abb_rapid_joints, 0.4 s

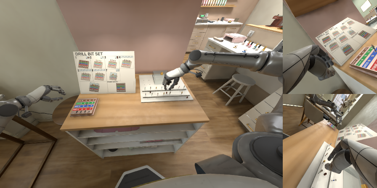R joints 67 86 -69 113 126 -50 -50, 558 -314 88, 2 7 -100, 21 97 8, 4, tips 16 36 135, 17 65 136, 7 47 80, -11 44 71. L joints 13 56 -2 108 81 -40 -20, 669 381 76, 47 -33 -82, -67 47 -57, 15, tips 16 -35 134, 24 -66 136, 6 -66 135, -11 -67 131. Torso joints 637. Base. Head -14 45. Camera 133 -20 518, 68 -17 -71, -24 -97 0
T_ROB_R: MoveAbsJ [66.7,86.5,-69.1,113.0,125.7,-49.5,-50.4], vmax, fine, tool0;
T_ROB_R: g_MoveTo 3.9;
T_ROB_R: Set_thumb [16.1,36.0,134.6];
T_ROB_R: Set_index [16.7,64.9,135.9];
T_ROB_R: Set_middle [7.1,47.3,80.2];
T_ROB_R: Set_ring [-10.9,43.6,70.9];
T_ROB_L: MoveAbsJ [13.3,55.7,-2.4,108.5,81.0,-40.4,-19.9], vmax, fine, tool0;
T_ROB_L: g_MoveTo 14.6;
T_ROB_L: Set_thumb [16.0,-35.2,134.1];
T_ROB_L: Set_index [24.4,-65.8,135.6];
T_ROB_L: Set_middle [6.4,-66.1,135.4];
T_ROB_L: Set_ring [-11.1,-66.9,131.3];
Set_torso [637.1];
Set_base [0.0,0.0,0.0];
Set_head [-14.0,45.0];

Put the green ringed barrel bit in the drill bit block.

T_ROB_R: MoveAbsJ [66.0,86.7,-69.6,109.0,129.2,-52.9,-57.2], vmax, fine, tool0;
T_ROB_R: Set_thumb [15.7,35.6,134.6];
T_ROB_R: Set_index [16.4,65.3,135.9];
T_ROB_R: Set_middle [7.1,47.3,79.8];
T_ROB_R: Set_ring [-10.9,43.6,71.0];
T_ROB_L: MoveAbsJ [13.3,55.7,-2.5,108.5,80.9,-40.4,-19.9], vmax, fine, tool0;
T_ROB_L: g_MoveTo 14.3;
T_ROB_L: Set_thumb [15.5,-34.6,134.9];
T_ROB_L: Set_index [24.4,-66.0,135.6];
T_ROB_L: Set_middle [6.3,-66.1,135.9];
T_ROB_L: Set_ring [-11.2,-67.7,131.4];
Set_head [-13.9,44.9];
